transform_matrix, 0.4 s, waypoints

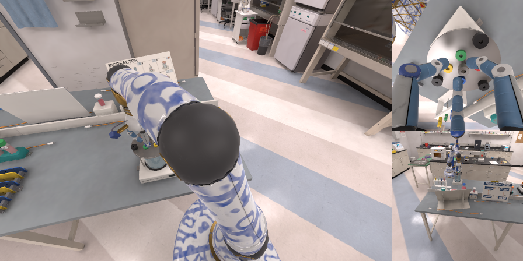R 416 243 230, 0 -1 -100, 98 22 0, 33, tips 0 -25 146, 22 12 147, -21 13 147. Base. Head -12 48. Camera 17 135 690, 66 -14 -74, -21 -98 0
matrix: -0.222 0.975 -0.002 0.416 0.975 0.222 -0.009 0.243 -0.009 -0.004 -1.000 0.230; gripper: 0.033; thumb: 0.000 -0.025 0.146; index: 0.022 0.012 0.147; middle: -0.021 0.013 0.147
base: 0.000 0.000 0.000
head: -0.209 0.837

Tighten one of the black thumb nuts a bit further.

matrix: -0.816 0.578 -0.001 0.416 0.578 0.816 -0.006 0.262 -0.002 -0.005 -1.000 0.230; gripper: 0.034; middle: -0.021 0.012 0.147
